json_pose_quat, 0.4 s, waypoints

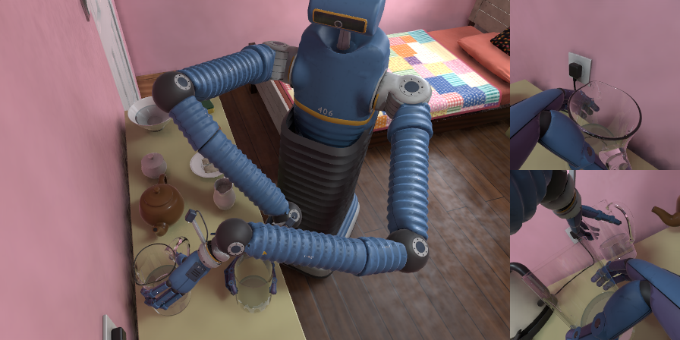R 799 83 65, 84 48 -24, 50 -87 0, 90, tips 15 -7 143, 23 96 142, 6 98 142, -11 99 137. L 908 -129 144, 5 -76 -65, -99 -12 7, 95, tips 5 10 143, 25 -98 143, 7 -103 142, -10 -104 137. Camera 1159 284 987, -59 -33 -74, -49 87 0
{"right": {"position": [0.799, 0.083, 0.065], "rotation": [0.157, -0.761, -0.205, -0.595], "gripper": 0.090, "thumb": [0.015, -0.007, 0.143], "index": [0.023, 0.096, 0.142], "middle": [0.006, 0.098, 0.142], "ring": [-0.011, 0.099, 0.137]}, "left": {"position": [0.908, -0.129, 0.144], "rotation": [0.299, 0.691, -0.591, 0.291], "gripper": 0.095, "thumb": [0.005, 0.010, 0.143], "index": [0.025, -0.098, 0.143], "middle": [0.007, -0.103, 0.142], "ring": [-0.010, -0.104, 0.137]}}

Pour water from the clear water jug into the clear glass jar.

{"right": {"position": [0.799, 0.083, 0.064], "rotation": [0.158, -0.761, -0.204, -0.595], "gripper": 0.075, "thumb": [0.016, 0.031, 0.142], "index": [0.021, 0.067, 0.140], "middle": [0.005, 0.081, 0.141], "ring": [-0.010, 0.090, 0.137]}, "left": {"position": [0.908, -0.127, 0.143], "rotation": [0.294, 0.692, -0.593, 0.288], "gripper": 0.083, "thumb": [0.005, 0.010, 0.140], "index": [0.025, -0.099, 0.143], "middle": [0.007, -0.104, 0.142], "ring": [-0.010, -0.105, 0.137]}}
